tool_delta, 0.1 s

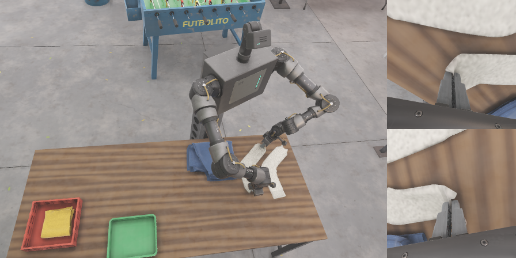R 468 1384 547, 15 98 16, 15 13 -98, 4. L 571 1385 852, -19 98 1, -71 -13 -70, 2. Base. Camera 2239, 6 82 57, 100 -8 0

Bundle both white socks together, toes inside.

R510494480503500501497 L498495477497500499498 B500500500
